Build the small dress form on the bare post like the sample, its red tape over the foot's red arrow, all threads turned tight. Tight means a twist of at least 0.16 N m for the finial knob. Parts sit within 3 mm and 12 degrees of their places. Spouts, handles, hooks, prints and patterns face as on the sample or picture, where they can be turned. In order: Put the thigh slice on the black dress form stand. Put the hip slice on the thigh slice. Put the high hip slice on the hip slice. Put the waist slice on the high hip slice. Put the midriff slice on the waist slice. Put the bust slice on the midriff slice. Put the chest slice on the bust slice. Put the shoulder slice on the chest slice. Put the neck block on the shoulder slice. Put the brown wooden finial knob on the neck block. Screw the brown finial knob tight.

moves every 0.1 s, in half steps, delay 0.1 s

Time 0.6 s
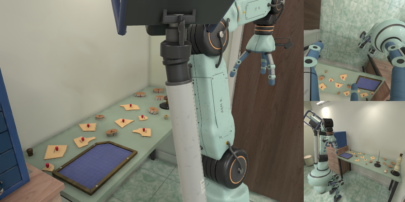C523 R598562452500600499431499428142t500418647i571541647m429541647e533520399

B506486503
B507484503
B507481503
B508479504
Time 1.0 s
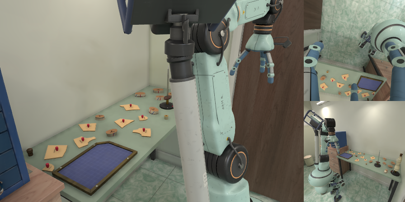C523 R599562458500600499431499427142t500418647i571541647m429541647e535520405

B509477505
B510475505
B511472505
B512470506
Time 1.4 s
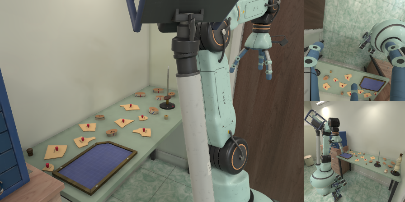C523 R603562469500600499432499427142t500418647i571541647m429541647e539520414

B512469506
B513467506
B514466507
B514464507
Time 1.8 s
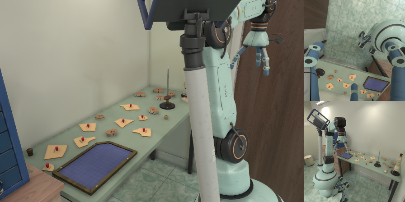C523 R607562483500600499433500425142t500418647i571541647m429541647e544520428

B514463507
B515462507
B515462508
B516461508
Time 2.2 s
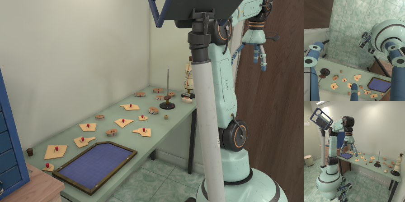C523 R612562500500600499435499424142t500418647i571541647m429541647e550520443

B516460508
B516460507
B516460507
B516460508
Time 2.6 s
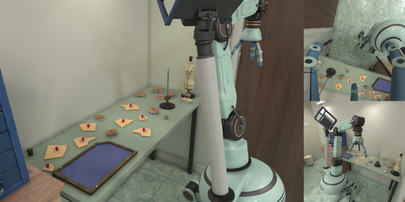C523 R616562519500600499437499422142t500418647i571541647m429541647e556520461

B515461508
B515462508
B515462507
B515463507
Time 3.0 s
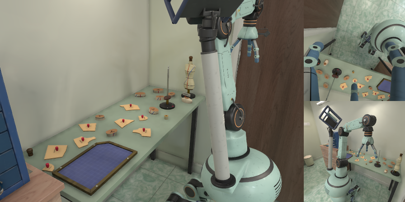C523 R620562538500600499439499421142t500418647i571541647m429541647e561520478

B514464507
B513465507
B513467506
B513468506
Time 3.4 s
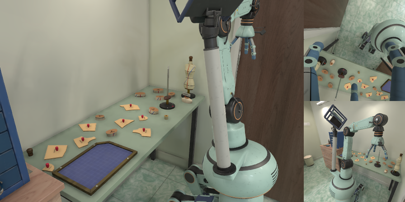C523 R623562555500600499440499420142t500418647i571541647m429541647e566520494

B512470506
B511471506
B510473505
B510476504
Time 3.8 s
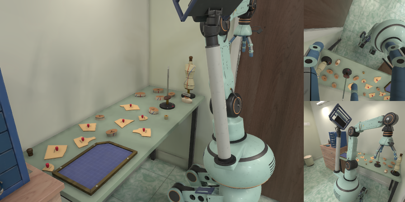C523 R626562569500600499442499419142t500418647i571541647m429541647e569520507

B509478504
B508481504
B506483504
B505486503
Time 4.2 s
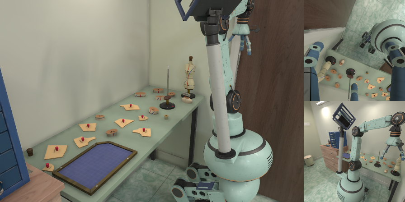C523 R627562580500600499443499418142t500418647i571541647m429541647e572520517

B505488502
B504491501
B503493501
hold
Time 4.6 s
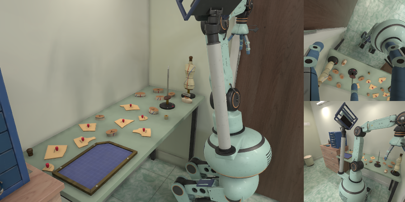C523 R628562586500600499443499417142t500418647i571541647m429541647e573520523

B500499501
hold
hold
hold
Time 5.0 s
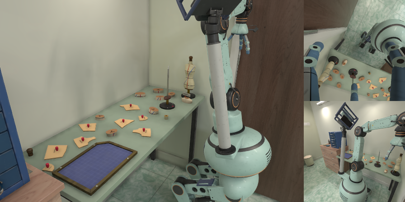C523 R629562587500600499444499417142t500418647i571541647m429541647e573520524

hold
R494482504500496500500t500502500i498499500m502499500
R483464512500490500500t500512500i490494500m510494500
R460452530500480500500i490494500m510494500
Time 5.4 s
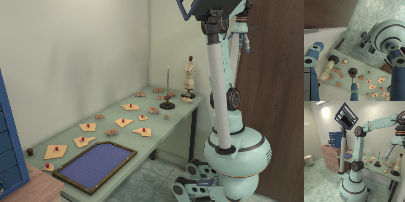C523 R628559588500600499446499416142t500420647i569540647m431540647e574520524

R436448548500470500500t500510499i491495499m509495499
R413462566500462500500t500507499i491495499m509495499
R397480576499456502500t500506500i490495500m510495500
R390494578499452502500t500506500i489494500m511494500
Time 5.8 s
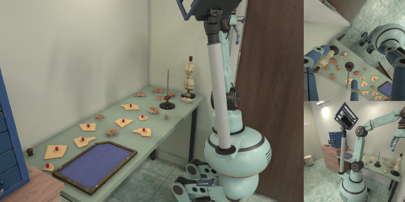C523 R609550602501600499471499404111t500435646i554532646m446531646e578520528

R390504578501450503500t500506500i491495500m509495500
R388512579501446503500t500507500i496497500m504497500
R388518579501444503500t500508500i497498500m503498500
R388524577499442502500t500500501
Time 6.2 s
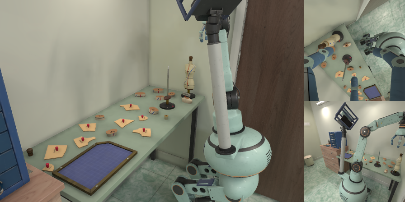C523 R589551616502600498506498400095t500441646i547527647m453527647e579521536

R391530576499440502500t500505501i486492499m514492499
R392540574498438504500t500502500i499500500m501500500
R393548570499438502500t500505499i502501500m498501500
R397558567499438502500
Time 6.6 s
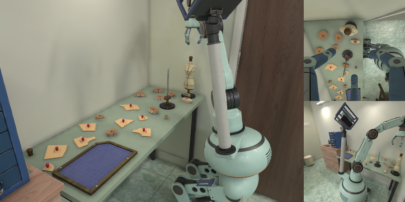C523 R565558632502600497549497413083t500446647i541524646m459524646e577526552

R400568566499436502500t500501500
R405580564500438500500
R410588558500440500500
R414596553498440499500
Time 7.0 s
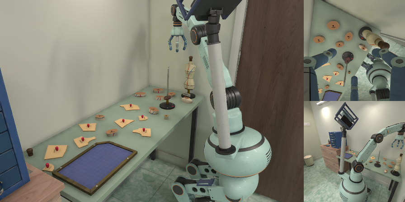C523 R544573646504600498583495444088t500447647i545526646m455526646e569538568

R423600549500442500500
R427608544500444500500
R429612540502446501500
R432614539501448503500
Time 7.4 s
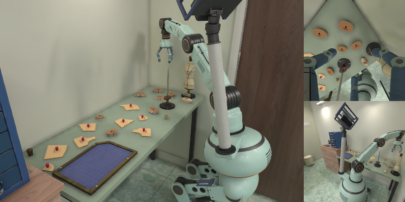C523 R527595656506600498598494484089t500447647i545526646m455526646e560551580

R435612536501452503500
R441608533502458501500
R447604529502464501500
R460588521502474501500
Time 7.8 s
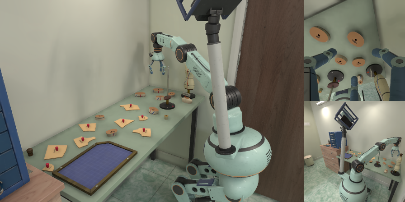C523 R512622664506600501598494521089t500447647i545526646m455526646e551571588

R473570516502484501500
R483548508500490500500
R491532505
R497516501
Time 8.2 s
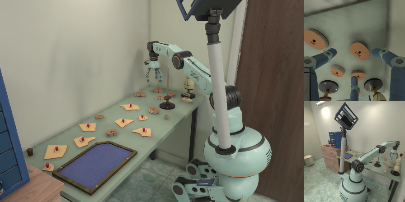C523 R508633666506600501595494530089t500447647i545526646m455526646e548578591

hold
hold
hold
R503514503504510502500t500501500i499499500m501499500
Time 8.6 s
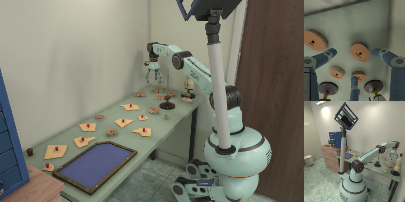C523 R508634666506600501595494529089t500447647i545526646m455526646e548578591

R505530504505518502500t500505500i494496500m506496500
R506540505507522503500t500501500i499500500m501500500
R504540506508522501500
R503530503506518501500t500499500
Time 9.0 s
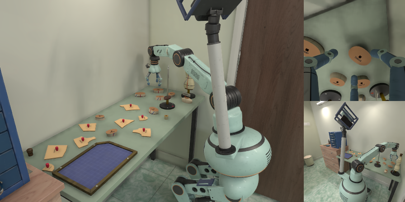C523 R509642667505600505599495515084t500449647i543525647m457525647e549573589

R501520503504510500500
R502510501504504502500
R500504500502502501500
hold
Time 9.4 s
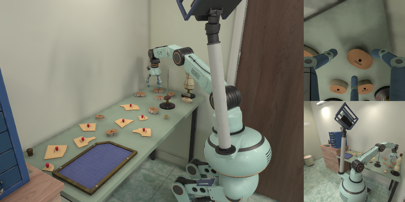C523 R510645668504600508599495510086t500449647i544526646m456526646e549572588

hold
R500512500t500506500i495497500m505497500
R500528500498498499500t500512500i490494500m510494500
R500536500t500512500i490494500m510494500
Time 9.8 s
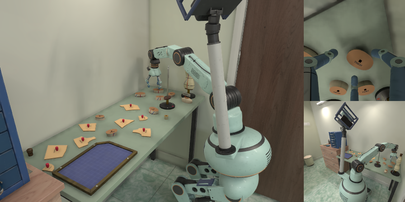C523 R509646668505600508599495509081t500452647i542524646m458524647e549572588

R499536502t500512500i490494500m510494500
R500526500t500512500i490494500m510494500
R500516500t500501500i499499500m501499500
R500510500t500502499i495497499m505498499
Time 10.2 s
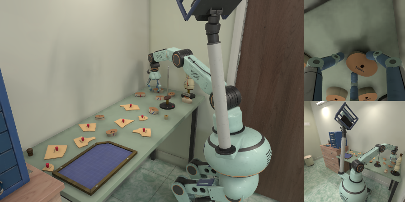C523 R510652668505600507599494510055t500468647i533518647m468518647e548574589

R498510499t500502498i493497498m507497498
hold
Rt500503499i491496498m508497498
Rt500502499i490496498m509497497
Rt500503499i489496498m511496497
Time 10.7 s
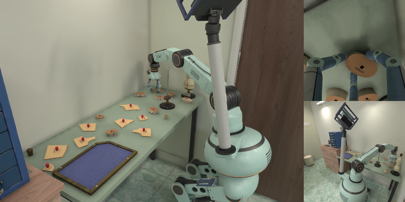C523 R509653668505600507599494510054t500470645i534517646m467516646e548575589

Ri488496497
Ri488496498
hold
hold
R500484500
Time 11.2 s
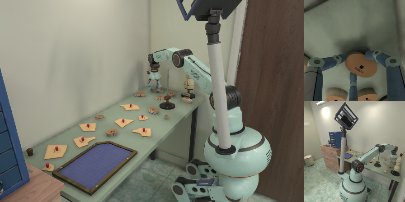C523 R509653668505600507599494510052t500471644i533516646m468515646e548574589

R501460498
R503430488t500504500i488496498m512496498
R506406476
R510398454
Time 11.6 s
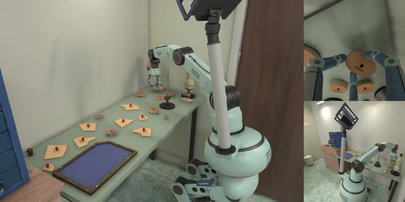C523 R510642666505600507599495510048t500472645i532515646m469515646e549571587

R515402434i488496496m511496497
R518404421
R520408412500498500500
R521412411500488500500
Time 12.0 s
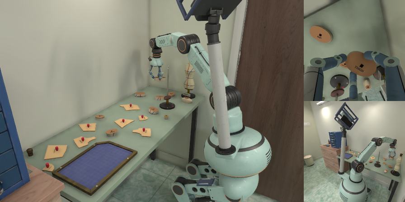C523 R513621652504600508599495510048t500472645i531515647m469514646e553551575

R521414411498474499500
R522414409499458497500
R520414408499446497500
R520414408498440499500
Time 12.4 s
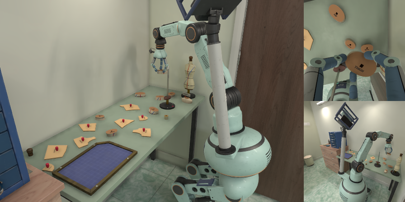C523 R518602632503600509594494533048t500472645i531515647m469514646e561533556

R522414409498436499500
R522414407498434499500
R521418406499436497500
R521426411499444497500
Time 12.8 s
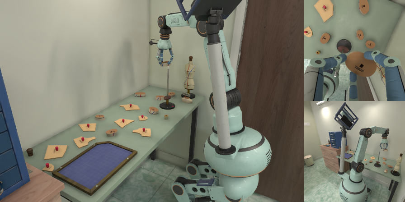C523 R522584612499600509569494572048t500472645i531515647m469514646e571523537

R520440417498452499500t500504498
R514478436498466499500m510496497
R509514460498478499500
R503530484
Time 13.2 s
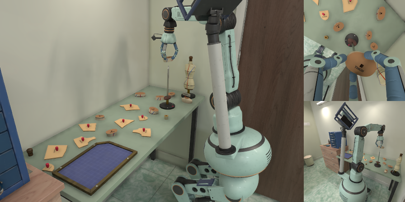C523 R526576596497600509544494590048t500472645i531515646m469514646e581519524

R500526496498496499500
R500514500
R500504500
hold
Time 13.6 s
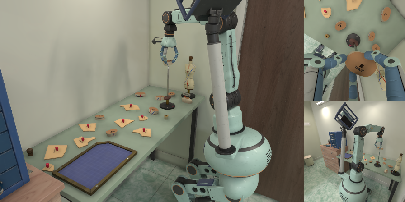C523 R526580595497600507540494591048t500472645i531515646m469514646e582518522

R500500500
R500500500502500501500t500503499
R503504499507502508500
R506508496514502517500i488495496
R506508496511502514500
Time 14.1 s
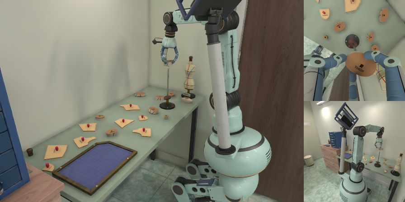C523 R526581595493599511541493591048t500472645i531515646m469513646e583518520

R501506498
R497510501
R500510500
R500510500
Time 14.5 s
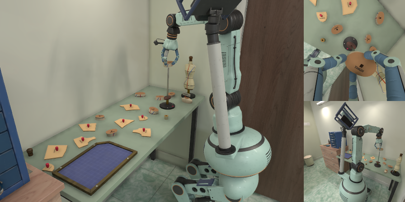C523 R526583594489598515542491590048t500472645i531515646m469513646e586518516

R500510500
R500512500
R500512500
R500510500
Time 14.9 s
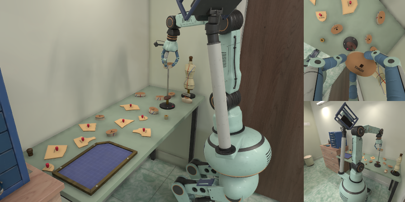C523 R526585594489598515542491590048t500472645i531515646m469513646e586518516

R500510500
R500512500i489495496
R500512500
R500510500
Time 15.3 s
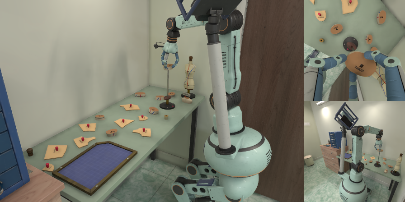C523 R526588594489598515542491590048t500472645i532514646m469513646e586518517

R500510500
Rm510497498
hold
hold
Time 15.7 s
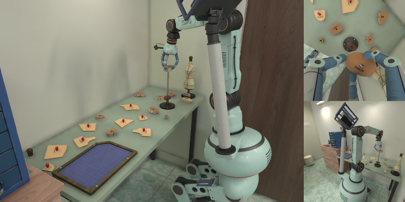C523 R526589594489598515542491590048t500472645i532514646m469513646e586518517

R500512500
R500526500505502498500
R501538498513502495500
R500544496519500491500
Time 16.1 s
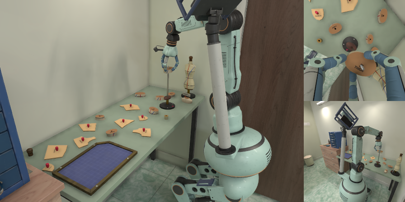C523 R526593595490598517543488590048t500472645i532514646m469513646e586518517

R499548497523500488500t500504499
R499550497523500488500
R499556497522500490500i488497497m509498498
R498564499516500494500
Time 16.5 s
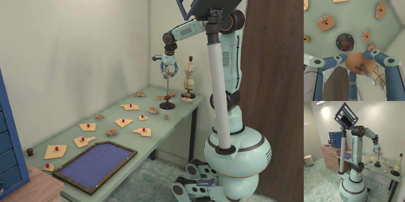C523 R526603594498594533541470586048t500472645i532513646m470513646e589518517

R499576502508500497500
R501584503
R501588503
R501586503
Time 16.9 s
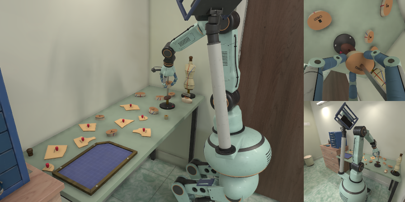C523 R526620594499592538540465585048t500472645i532514646m470512646e585518522

R501578503
R501566503
R501546503
R501524503
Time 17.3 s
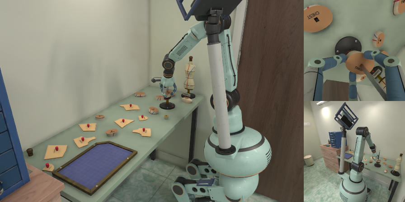C523 R526635594499592538540465585048t500472645i532514646m469512646e578520528

R501510503
hold
Ri488496496
hold
Rt500502499i491497497m507499498
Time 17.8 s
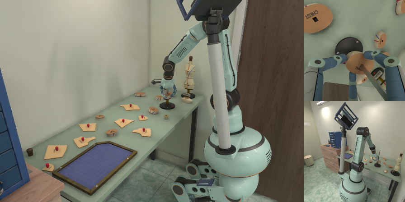C523 R526637594499592539540465585048t500472644i532514646m469513646e576520529

Rt500501500i497499500m503500500
R502500501t500499500i501501500m499501500
R502498501t500497500i503502500m497502500
R500496500t500495500i505503500m495503500
R499482493t500481501i514511500m487510500
R496466485t500480502i511509501m488510501
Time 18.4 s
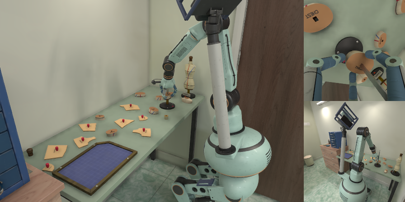C523 R526636594499592538540465585056t500468645i535516646m466515646e576520529

R478448475498494499500i507507500m491509500
R455438469496484498500i502503500m497505500
R421454471495470498500
R392478477492458499500t500499500
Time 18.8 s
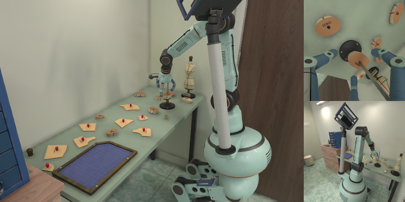C523 R519625588497593537532466588085t500450647i544525647m456525647e582519525

R378496484490450498500t500499500
R377504490491444496500
R381508501491442496500
R386510514491440496500
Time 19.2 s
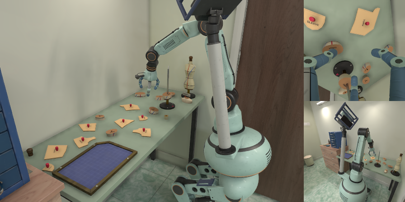C523 R493624585488595527496472596086t500449647i544525647m456525647e571522532

R398514531492442494500
R415516547494444495500
R442516566495446496500
R465514581496448494500
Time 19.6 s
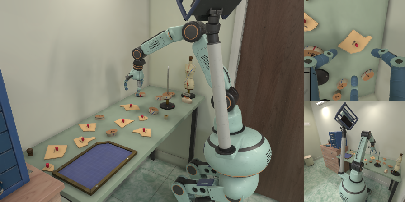C523 R473627592484598515454479587086t500449647i544525647m456525647e554531541

R490514590496450494500
R506514597497448492500
R522514602500444491500
R533514607500442491500
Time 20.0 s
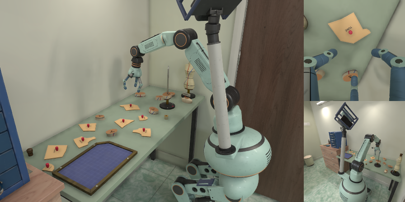C523 R471630612486599506424486563086t500449647i544525647m456525647e545541554

R542516611500442491500
R544520610502444490500
R544526606504450491500
R541532593503456493500
